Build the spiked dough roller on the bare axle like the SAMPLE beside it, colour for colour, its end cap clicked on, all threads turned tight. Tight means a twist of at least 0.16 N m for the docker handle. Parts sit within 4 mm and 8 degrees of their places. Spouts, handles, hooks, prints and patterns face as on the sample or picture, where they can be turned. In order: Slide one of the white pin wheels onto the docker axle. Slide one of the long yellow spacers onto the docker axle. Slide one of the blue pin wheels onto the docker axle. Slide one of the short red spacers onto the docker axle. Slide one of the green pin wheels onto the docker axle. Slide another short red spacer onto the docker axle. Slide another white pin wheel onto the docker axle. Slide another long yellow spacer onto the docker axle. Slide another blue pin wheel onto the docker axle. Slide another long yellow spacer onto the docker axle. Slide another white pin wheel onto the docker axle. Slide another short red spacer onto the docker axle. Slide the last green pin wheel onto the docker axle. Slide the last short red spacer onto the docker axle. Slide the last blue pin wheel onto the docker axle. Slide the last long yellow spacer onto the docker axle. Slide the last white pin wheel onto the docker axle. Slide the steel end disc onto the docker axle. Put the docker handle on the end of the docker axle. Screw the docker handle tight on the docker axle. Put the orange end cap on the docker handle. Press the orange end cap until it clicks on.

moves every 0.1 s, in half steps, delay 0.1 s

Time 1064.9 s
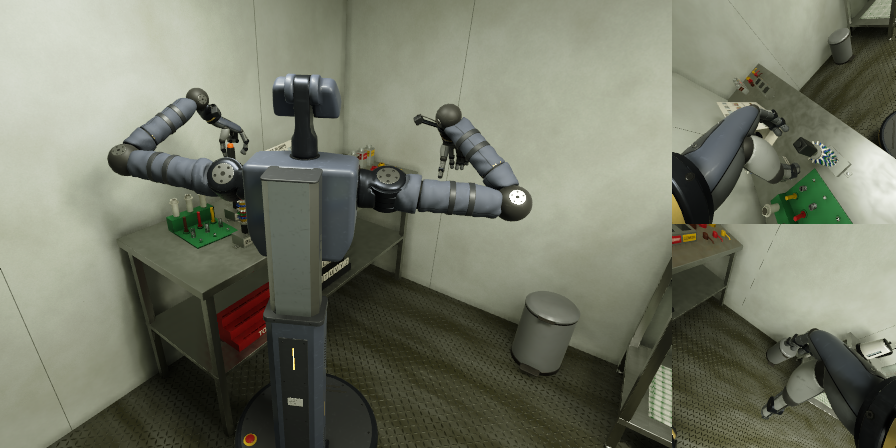C528 R596612564500600500559500581096t515488623i521606624m504606625r487607622l472604602e619607488 L409611603500600500424500435054t515487625i523419626m507419625r490460566l478461559e346598535

L483482496500444500500
L479484495500444500500
L474486496500444500500
L470488495500444500500
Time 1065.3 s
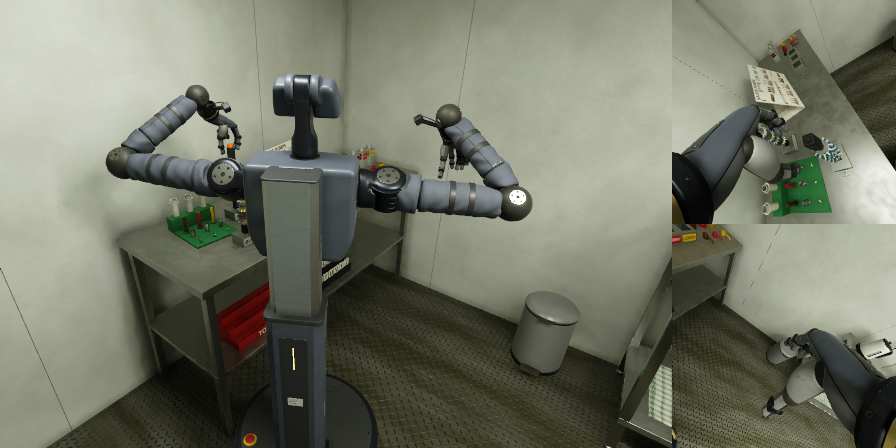C528 R596612564500600500559500581096t515488623i521606624m504606625r487607622l472604602e619607488 L405607602500600500458500409054t515487625i523419626m507419625r490460566l478461559e345600532

L469488492500444500500
L469488492498446500500
L469488492498446500500
L468490494500444502500
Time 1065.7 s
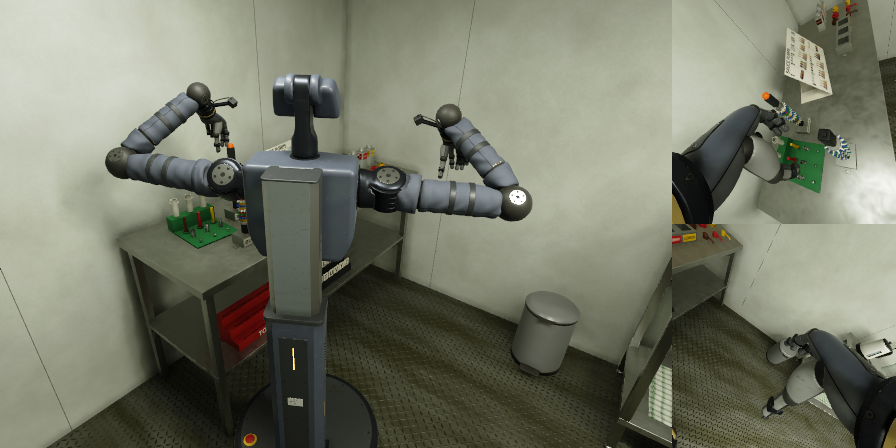C528 R596612564500600500559500581096t515488623i521606624m504606625r487607622l472604602e619607488 L398605600501600500500500400054t515487625i523419626m507419625r490460566l478461559e345599532

L470490495500446502500
L477490494500456500500
L483492496500468500500e503482503
L490496498500482502500
